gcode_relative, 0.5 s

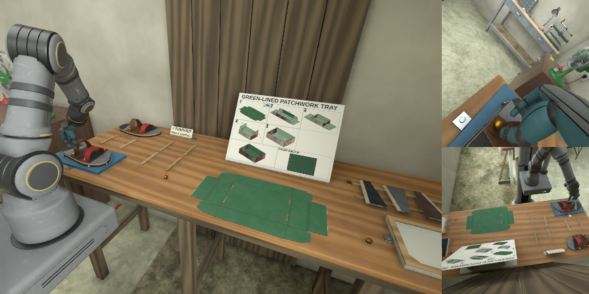R 356 294 75, 1 -1 -100, 2 100 -1, 11, tips 13 23 105, 13 57 105, 5 37 60. Base. Camera -168 -533 486, 84 31 -45, 36 -93 3

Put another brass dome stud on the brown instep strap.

G91 G1 X10.2 Y-89.7 Z36.5 A0.0 B-0.2 C-1.1 S19.6
M100 (thumb) -0.2 -1.0 -0.8
